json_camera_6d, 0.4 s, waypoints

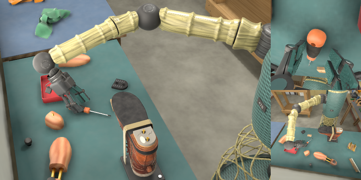R -234 59 1480, 56 72 40, 32 -64 70, 55. Camera 1078, 0 -74 -68
{"arm": {"position": [-0.234, 0.059, 1.480], "rotation": [-0.760, 0.264, 0.594, 0.325, -0.637, 0.699], "gripper": 0.055}}

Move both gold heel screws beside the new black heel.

{"arm": {"position": [-0.241, 0.026, 1.442], "rotation": [-0.763, 0.235, 0.602, 0.342, -0.644, 0.684], "gripper": 0.070}}
